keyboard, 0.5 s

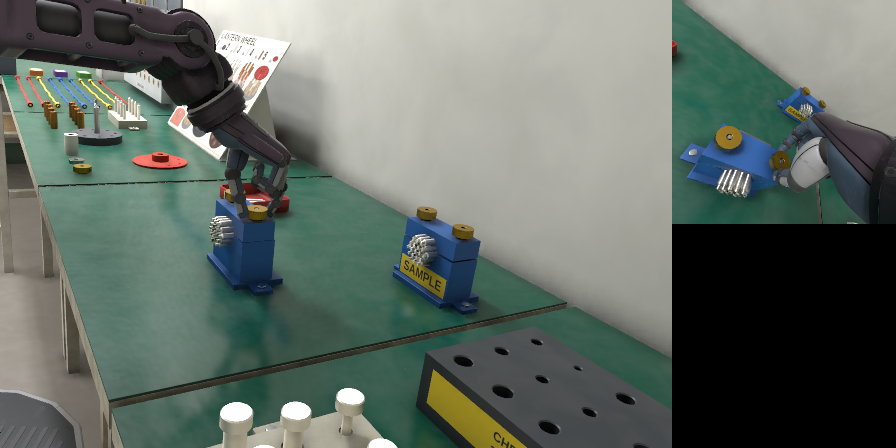R -71 214 660, 0 100 1, 96 0 27, 11, tips 6 23 104, 14 55 105, 6 38 53, -8 36 47, -18 35 42. Base. Camera 312, 4 32 95, 99 -11 0

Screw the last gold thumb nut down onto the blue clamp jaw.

> z14 thumb 7 -9 1 index -1 7 0 middle 0 0 7 ring 0 -2 7 little -1 -1 3
